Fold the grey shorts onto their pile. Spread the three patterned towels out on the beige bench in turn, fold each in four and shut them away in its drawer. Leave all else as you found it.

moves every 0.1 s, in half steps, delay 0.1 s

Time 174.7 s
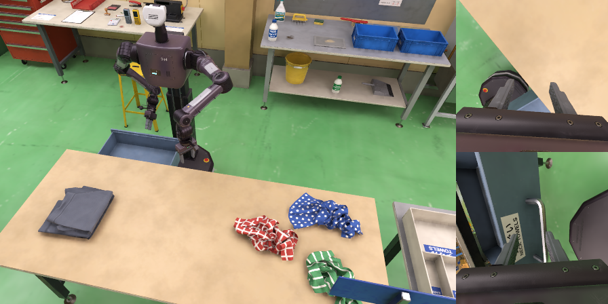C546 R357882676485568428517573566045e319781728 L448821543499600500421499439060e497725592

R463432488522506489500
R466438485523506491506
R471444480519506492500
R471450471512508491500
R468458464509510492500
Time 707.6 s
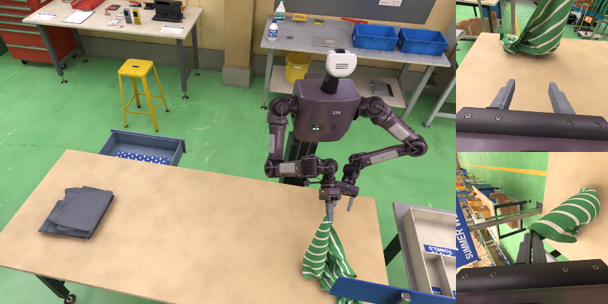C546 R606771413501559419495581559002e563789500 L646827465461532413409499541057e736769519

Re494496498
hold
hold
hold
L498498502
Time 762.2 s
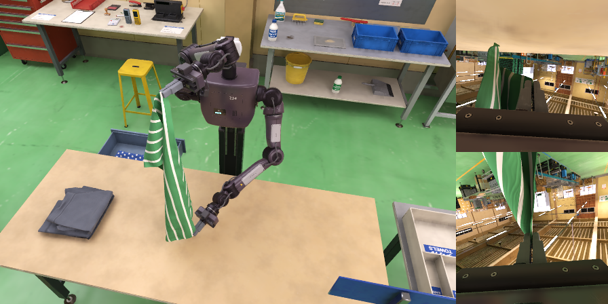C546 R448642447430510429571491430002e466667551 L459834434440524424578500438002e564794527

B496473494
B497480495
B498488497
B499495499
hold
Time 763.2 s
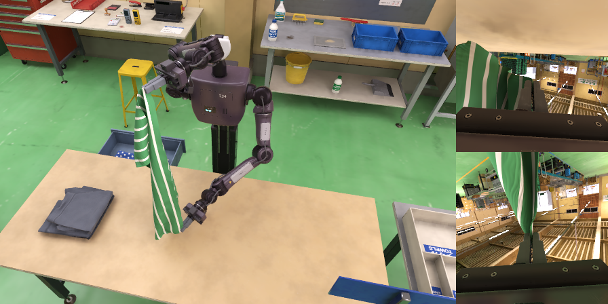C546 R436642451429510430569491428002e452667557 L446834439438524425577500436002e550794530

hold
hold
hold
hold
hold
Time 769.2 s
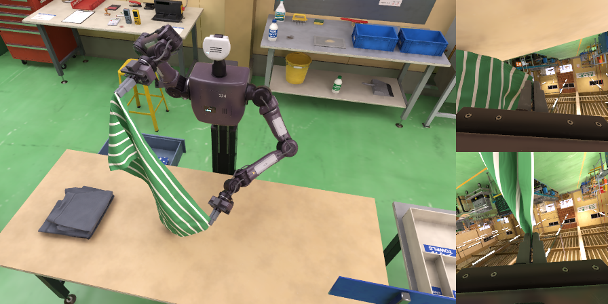C546 R411649455449523417581481445002e414664569 L483824442450533420575471441002e582786534

R448534518503492485500 L578464493496498478500
R449540520504492487500 L578460491496498478500
R451542519504492487500 L576458492496500478500
R452546517504492487500 L575456490496500478500
R454550517504492487500 L575456490498500478500
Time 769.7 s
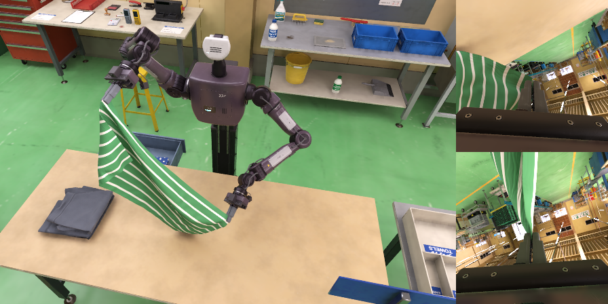C546 R397660459459532414582472451002e395671574 L505814439458539418568454443002e598774536

R458552514503492485500 L571456491498500478500
R462552513503494485500 L567456489496500478500
R466554513504496487500 L565454490498502478500e531446504
R470560512506498487500 L565452490500504478500
R471568510506498487500 L564452492502506477500
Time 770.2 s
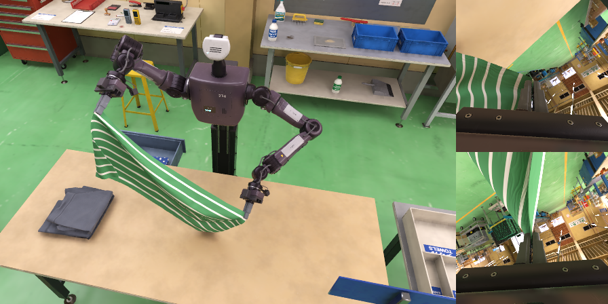C546 R385677462469541414580463454002e379685580 L526800435467546418554438443002e611756539

R471572510506498489500 L564450492502506477500
R471576510506498489500 L563446490501506475500
R475578509508498486500 L559448491501506475500
R477580506508498486500 L555448492502506477500
R481580506506498487500 L549450493502506477500
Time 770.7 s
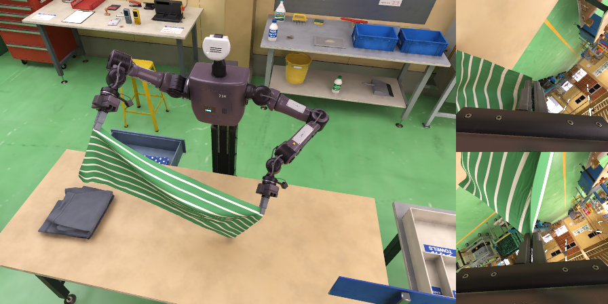C546 R378699464476549416576456453002e370697583 L543787433474555420536429439002e615744543

R485578505506498487500e482536512 L543450492502506477500
R489572504506500487500e487528508 L535452493502506477500
R490566502505506483500e489524506 L529454494502506479500
R492566501502510479500 L525456493501506484500
R494562501502514479500 L523458494502508487500
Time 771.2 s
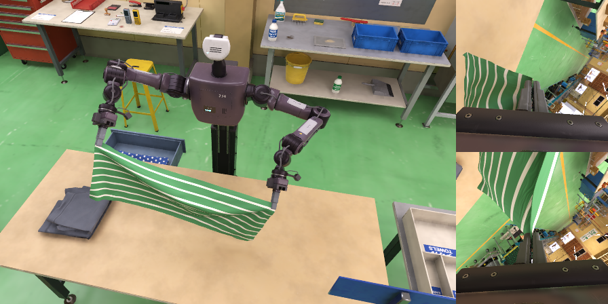C546 R375720463482556419567447448002e366706586 L552774430480560423517425437002e615741541

R494562501502516479500 L521458494502508487500
R494560501502514477500 L519458494501508486500
R496556501502514477500e492528491 L518462497501506486500
R496544501501512484500e492540479 L514470497500504490500
R498532500500508490500e492550477 L508478499501504494500
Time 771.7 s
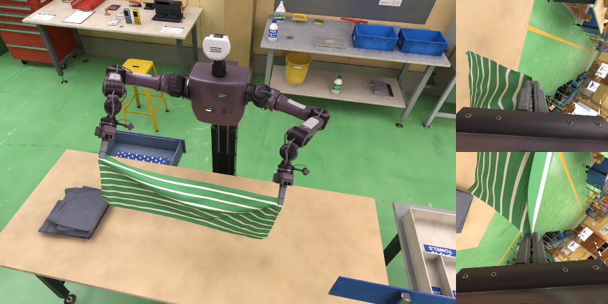C546 R374734463483561423550437440002e364712585 L557764428483564425505424435002e614740538

R498526500500506490500e494550477 L506482501501504494500
R496524503502506489500e496548478 L506482501499504494500
R498524502502506489500e499550472 L506482499499504494500
R500524500500508490500e500560469 L506482499501504494500
R500526500500508490500e504560469 L506482499500504492500e488496482
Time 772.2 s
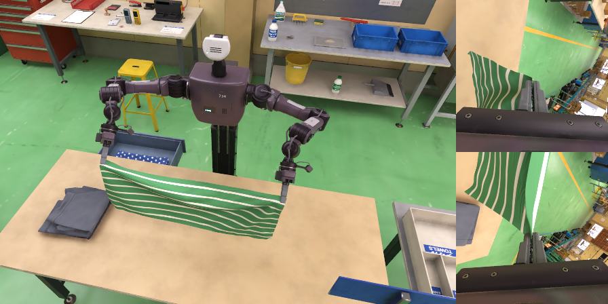C546 R373742463484564424539434436002e363726580 L559760427483565426498424435002e612740535

R498526500500508490500e509562470 L506482499500504492500
R498530500502510487500e513570463 L504478501500504492500
R498540500501512484500e521584461 L504472501502506489500
R496538501501510484500e524572465 L504474499500504490500
R496522503e515538481 L500488500
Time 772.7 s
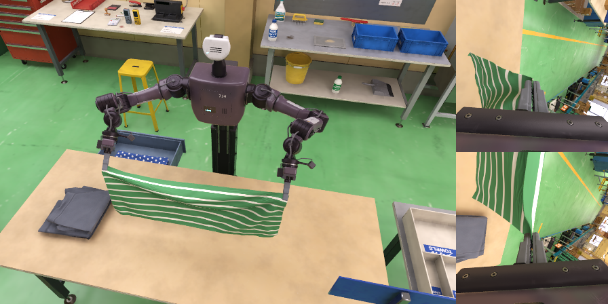C546 R373752462486566426525430433002e366745572 L560753426486567427489426434002e610739531

R499502504500502498500
hold
hold
hold
R500500500
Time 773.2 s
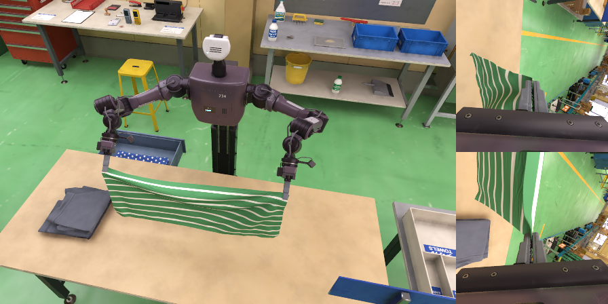C546 R372753462486567427522430432002e367749570 L560753426486567427488426434002e610738530

R502500500 L502498502
R502498500 L502498502
hold
hold
hold
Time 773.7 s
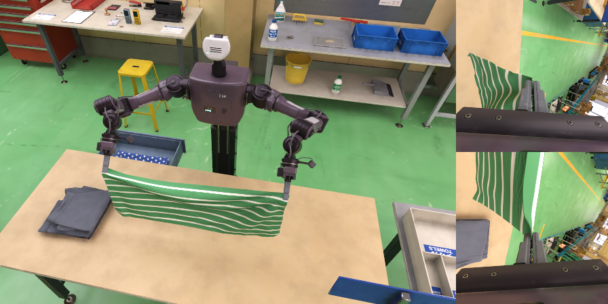C546 R372753461486567427522430432002e367749570 L560753426486567427488426434002e610738530

hold
hold
hold
hold
R500500500 L500500500
R497506482e504496487 L498506478500502500500
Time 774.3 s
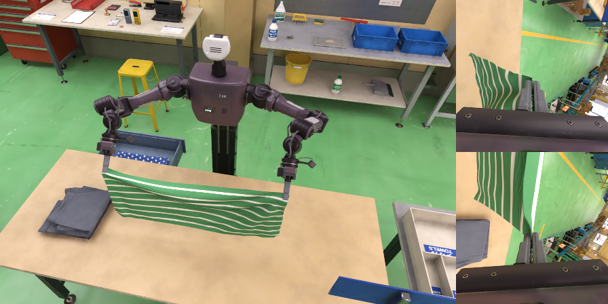C546 R372753461486567427522430432002e367749570 L560753426486567427488426434002e610738530

R491512463498502500500e505492481 L494514456
R489516451e509498474 L490516445498500500500
R488518449 L489516443
R487514452498502500500 L492514447496500501500
R488512456496502501500 L493514451
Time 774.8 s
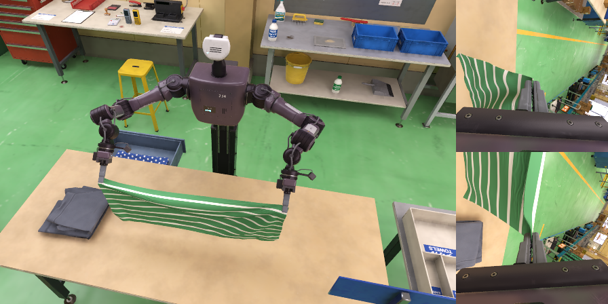C546 R369758448486566427522430432002e370749563 L558758411486566426488425435002e603741522

R490512457 L493514451498502500500
R489514455496500501500 L490514449498502500500
R487516454 L490514447496500501500
R488516456498502500500 L491514451
R493508475 L495508472
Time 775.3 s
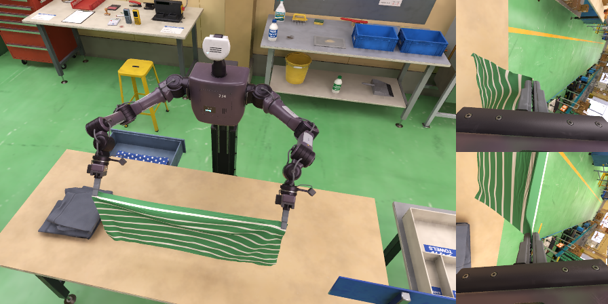C546 R366763434485565425521428434002e374750555 L555763396485565426487424436002e594742513

hold
L503494507
hold
hold
R500500500
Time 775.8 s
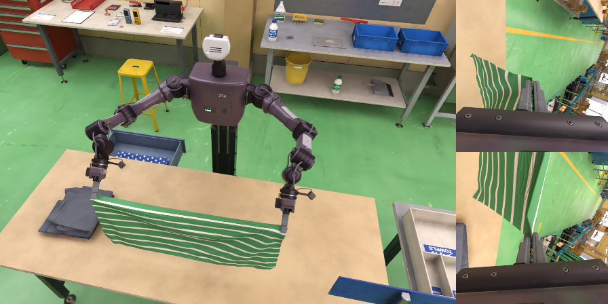C546 R366763434485564425521428434002e375750554 L555763395485565425488424437002e593742513

R500500498 L498500500
R500500500
hold
L501498504
hold
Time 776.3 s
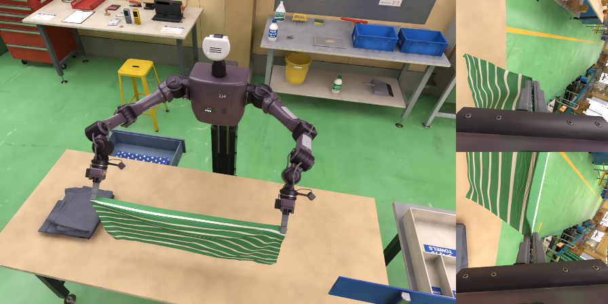C546 R366763433485564425521428434002e375750554 L555763395485565425488424437002e593742513

hold
hold
R500498502
hold
L501496504
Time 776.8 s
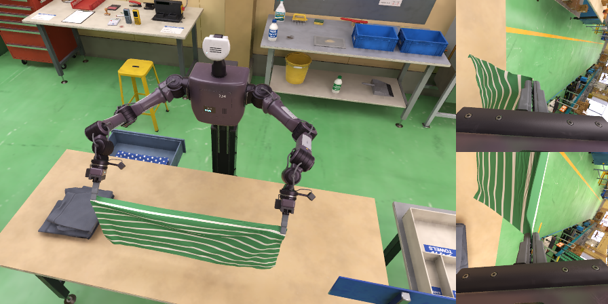C546 R366763433485564425521428434002e375750554 L555763395485565425488424437002e593742513

hold
hold
hold
hold
hold
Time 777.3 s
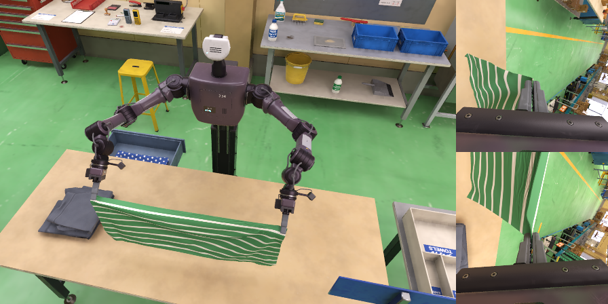C546 R366763433485564425521428434002e375750554 L555763395485565425488424437002e593742513

hold
hold
hold
hold
hold
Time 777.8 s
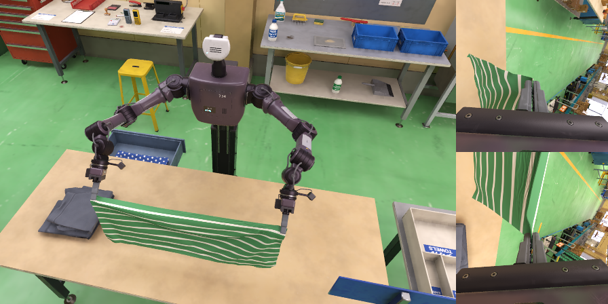C546 R366763433485564425521428434002e375750554 L555763395485565425488424437002e593742513

hold
hold
hold
hold
hold
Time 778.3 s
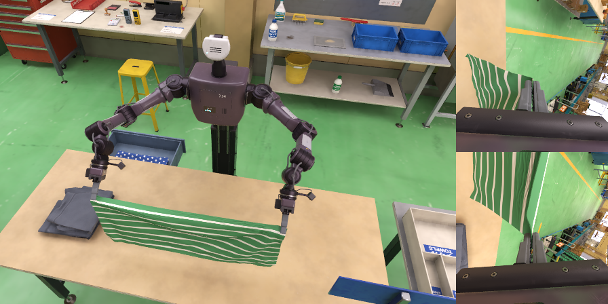C546 R366763433485564425521428434002e375750554 L555763395485565425488424437002e593742513

hold
hold
hold
hold
hold
hold
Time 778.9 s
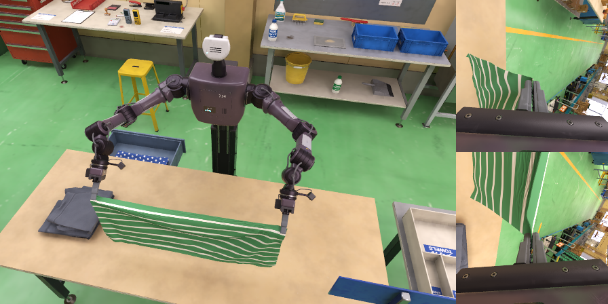C546 R366763433485564425521428434002e375750554 L555763395485565425488424437002e593742513

hold
hold
R504520524502500500500 L504520524502502500500
R508542543504500499500 L508542543504502499500
R510548551504500499500 L512550551506500499500
R508546553506500499500 L512546553506500499500
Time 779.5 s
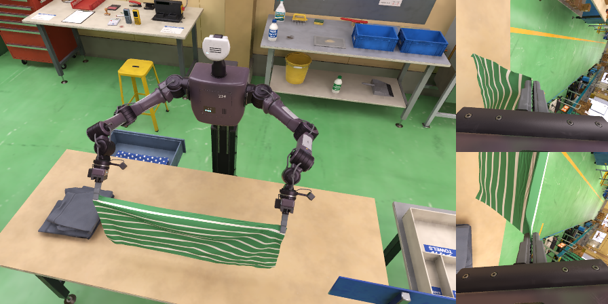C546 R366768437485566426521429433002e373752558 L556768399484566426487425435002e596744516

R508548551506500497500 L512548553506500499500
R510550551507500497500 L512550551506500499500
R510550553510502498500 L512548551510500498500
R510546555509502496500 L512546555512500498500
R510546555511502496500 L513546557512500498500
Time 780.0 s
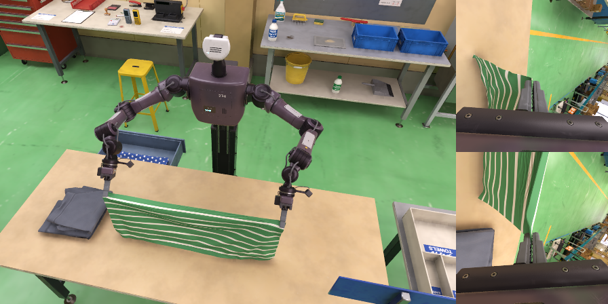C546 R369782451486571431520433428002e369756570 L559781413486571431486429431002e604747526

R511546557511502496500 L511546557512500498500
R511548559511502496500 L511546557511500496500
R511550559511502496500 L513548559511500496500
R511552559511504496500 L513552561512500498500
R511554559509504496500 L513556559510502498500
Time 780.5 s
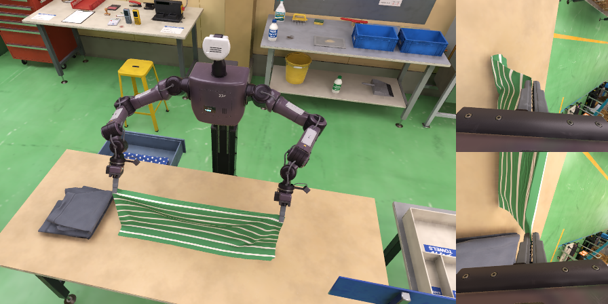C546 R372795466488578439516440421002e367756581 L562795428488578439484438423002e610746534

R511556559509504494500e501514536 L513558559510502498500
R512558561509504494500e509530535 L512560561510500498500
R512562561509504496500e509528539 L512560561508500499500
R512560561507504497500e509520539 L512560561508500499500
R512558561507504497500e508516541 L513556561510500498500
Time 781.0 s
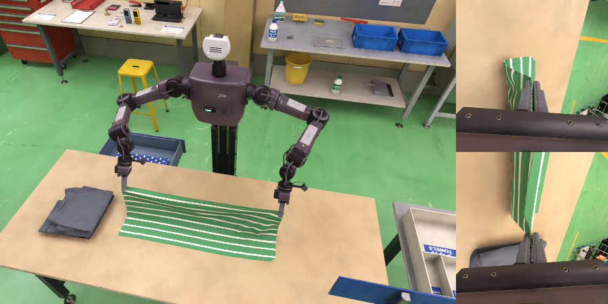C546 R375811482489584446510447416002e367759593 L565811444489584446483445418002e616743543

R512556561507504497500e509512537 L513554559510500498500
R513552557507504497500e512520541 L513550557506500499500
R513550557506504497500e523536547 L511550559504500499500
R511548559504504497500e534548553 L511548557504500499500
R511546559504504497500e543552555 L513546557504500499500
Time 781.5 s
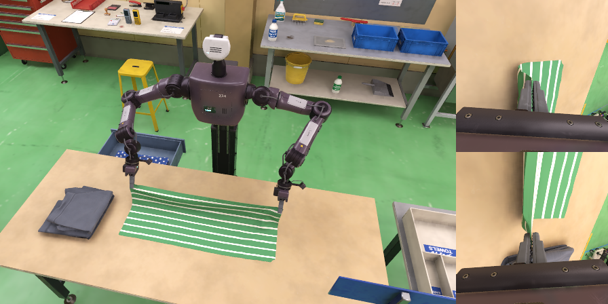C546 R379828500490587452505452412002e372767609 L569828462490587452482451414002e619738551

R511544557504506497500e549552556 L513544557504500499500
R511542557e547536554 L511542557
R511542557504504497500 L511540557504500499500
R510538555504504497500 L512536555
R510534555502504498500 L510534555502500500500
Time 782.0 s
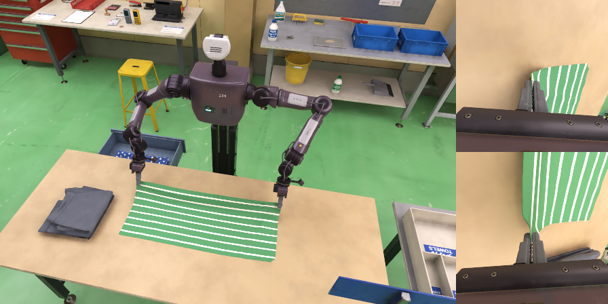C546 R382840515491589455500455411002e383774624 L572840477491589455482454413002e620733554

R510532555502506498500 L510530555502500500500
R510528555502506498500 L512528555502500500500
R510524551502504498500 L510524551502500500500
R506514531 L506514531502500500500
hold
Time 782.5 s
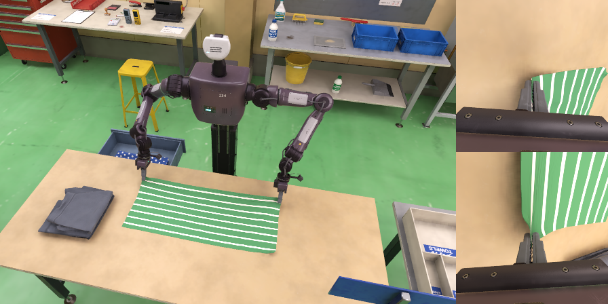C546 R385848529491590457496456410002e390772635 L575848491491590457482456412002e621730556

hold
hold
R500500502 L500498502
hold
L501498506
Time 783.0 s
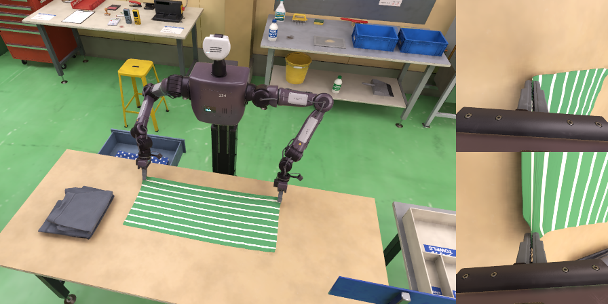C546 R385848529491590457496456410002e390772635 L575848491491590457482456412002e621730556

hold
L500498502
L500498502
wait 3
L500498502
hold
hold
R500504512 L502502510
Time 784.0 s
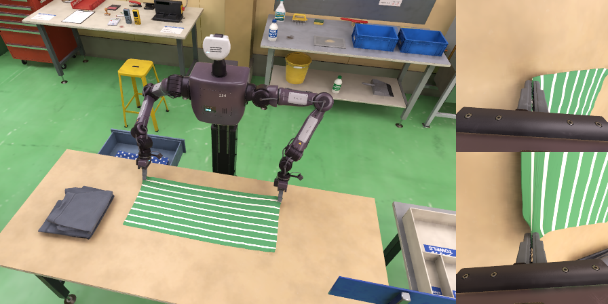C546 R385848529491590457496456410002e390772635 L575848491491590457482456412002e621730556

R504510524e505488515 L504508524
R505512528 L506512529
R505512528 L506512529
R505512526 L505512526
R504510522502500500500 L504512522502500500500
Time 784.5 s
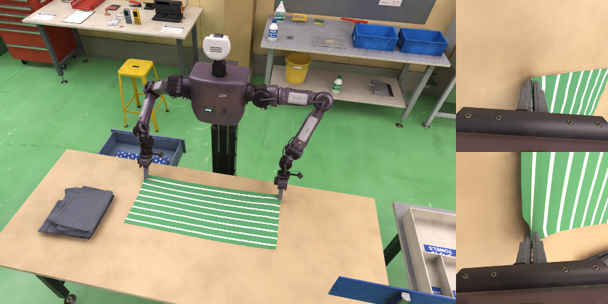C546 R386851535491590457496456410002e393770640 L576850497491590457482456412002e621729557

R502510520 L504510520504500499500
R501510518502500500500 L503508518
R503506514502500500500 L503504514
hold
hold
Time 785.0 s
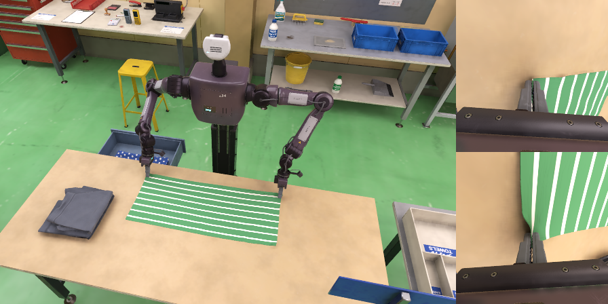C546 R387853539491590458496458409002e395768642 L577853501491591458482458411002e621729557

hold
hold
hold
R498500502 L498500500
R499500504
L500500500
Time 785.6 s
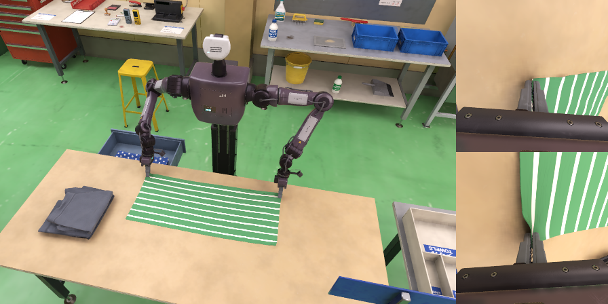C546 R387853539492590458496458409002e395769642 L577853501491591459482458411002e621729557

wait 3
R498500502500500500510 L500500502500500500510
R498500502500500500506 L500500502500500500506
R498500502500500500509 L500500502500500500509
Re506506501 L501498504
L501498504
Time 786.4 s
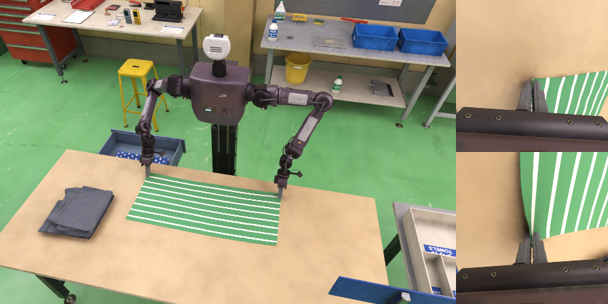C546 R387854540492590458496458409006e395768643 L577853501491591458482458411007e621729557

R500498502
hold
hold
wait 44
R499500504500500500505 L500500502500500500505
hold
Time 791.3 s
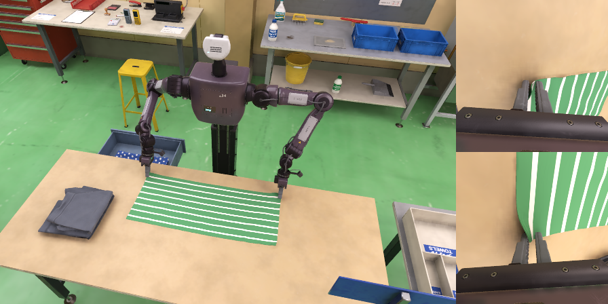C546 R387853540492590458496458409011e396769643 L577853501491591459482458411011e621729557

R497500505502500500514e506506499 L505498503502502500514
R489500508504498501500e506510497 L511498506504504497500
R481504518508496500510e499506496 L520502510507504495509
R472502522511496502500 L532500508507504495500
R468504522511494502510 L539500511507506495510
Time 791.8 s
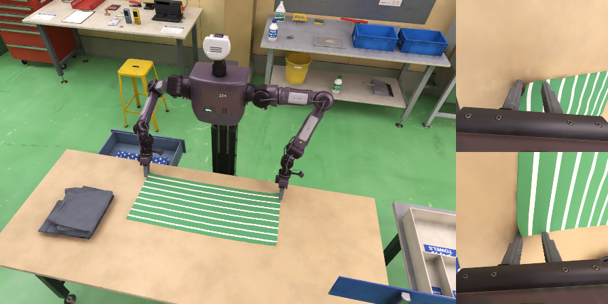C546 R385853541493592461498461408032e396770643 L579853501491592462479461410033e621728557

R470500516509494502500e488500492 L536496505507506495500
R474496515509494504500e492502491 L527494503509506492500
R485486505511490504500e481498483 L516482499509512492500
R494474499513486504500e467492474 L507472497509516492500
R497460496513486502500e458486469 L503460495511516492500
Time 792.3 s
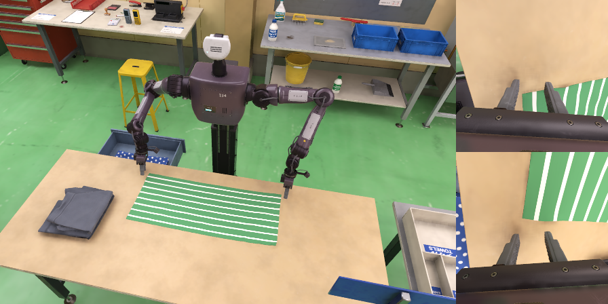C546 R379850544494595470507471405042e390769638 L586849502493595471468470410042e621723558

R497446493513486502503e452480462 L501446496511516494503
R496436489513484502500e447474455 L501436494511516494500e499478516
R496440489511486502500 L499440494509514494500
R497466496 L500466498
R500490500502498500500 L500490500502502498503
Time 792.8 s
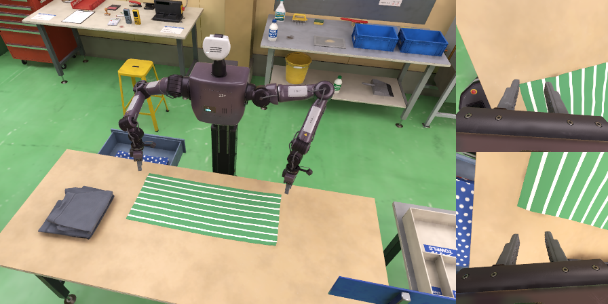C546 R378836541495598479519480404045e380764630 L586836500495598479456480413045e620718561

hold
hold
hold
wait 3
R502500502
R508502499500496498500
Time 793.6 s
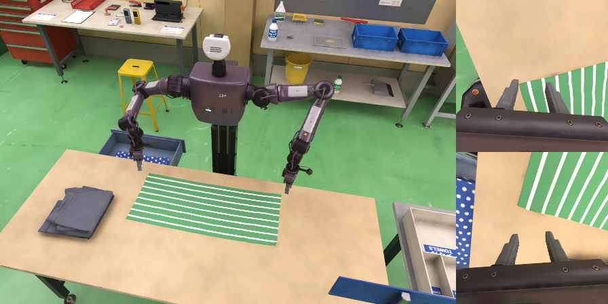C546 R379836541496598479519481404045e379763629 L586835500496598480455480413045e620718561

R517506495499492496500e501508494
R525508491497488494500e507516493
R534508485497484494500e504518491
R541510482497480493500e503522485
R551512478495476493500e507526484
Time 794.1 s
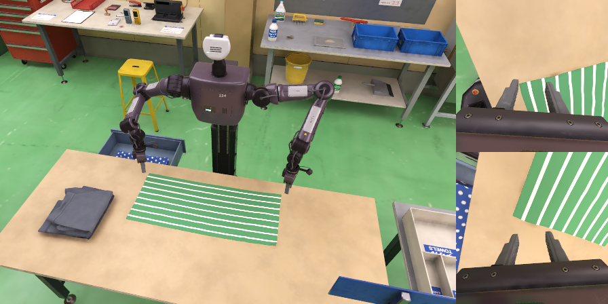C546 R385838538502597478529478407045e380766627 L586835500496598480455480413045e620718561

R560512474494472491500e508528480
R570508471492468489500e508530476
R579508465490464490500e509534472
R586504461488458488500e512538465
R594500460486454488500e513536461
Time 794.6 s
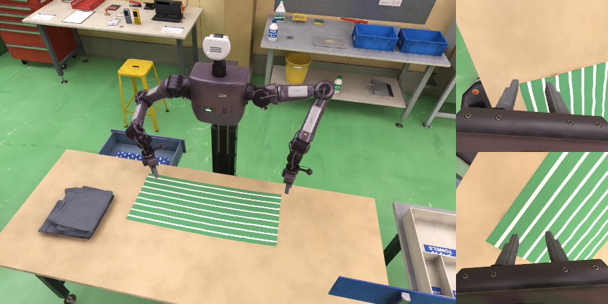C546 R404841529518595474553468421045e382774621 L586836500496598480455480413045e620718561

R604496458482450489500e512536455
R611488454480446490500e513536449
R618480457478442490500e513536441
R623474460474440493500e514532436
R626470464470436493500e514528432
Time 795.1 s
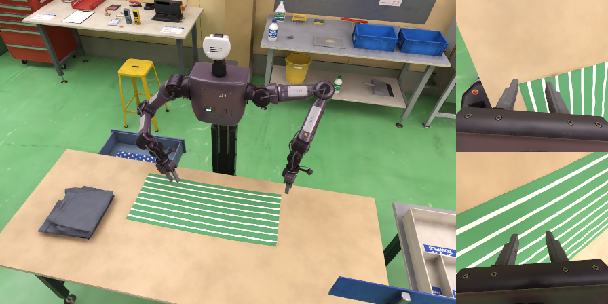C546 R438837516543586473581450471045e386786604 L586836500496598480455480413045e620718561

R629464470466432494500e514522426
R628460478465430496500e516518422
R624458489463428499500e517512415
R618458498461426499500e516504413
R611458507460426502500e516494412
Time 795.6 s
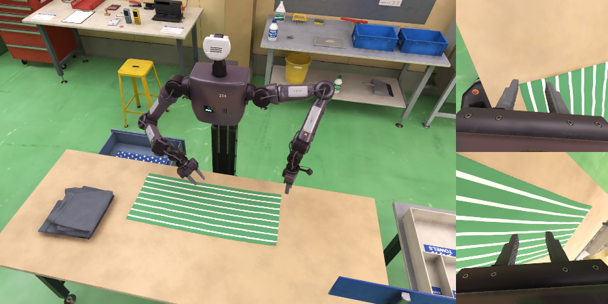C546 R474827510561577482575451545045e391790582 L586836500496598480455480413045e620718561

R605462517458424504500e517486409
R594468525458424506500e519480409
R579478532459424510500e518474413
R564486539459424512500e519466415
R551494541460426514500e517458419
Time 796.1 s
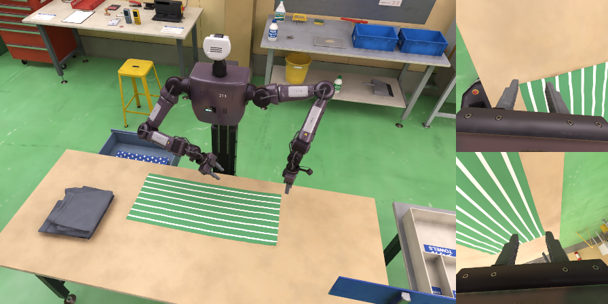C546 R499820517563578498522485596045e396784557 L586836500496598480455480413045e620718561

R534502540462428515500e518454423
R519512537465430517500e519450427
R504518534467432518500e518446434
R491522528471434520500e519444441
R480526522473438521500e519442448
